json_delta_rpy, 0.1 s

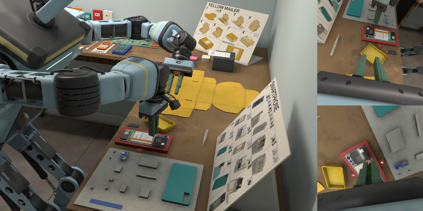R 511 -33 71, 1 0 -100, -25 -97 0, 8. L 529 180 127, -4 -72 -70, -100 6 0, 20. Base. Camera 728 -940 676, -19 86 -48, 97 24 4

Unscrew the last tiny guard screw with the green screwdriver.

{"right": {"position": {"x": 0.0, "y": -0.2, "z": 0.5}, "rotation": {"roll": -0.3, "pitch": 0.0, "yaw": 11.7}, "grip": 0.00}}
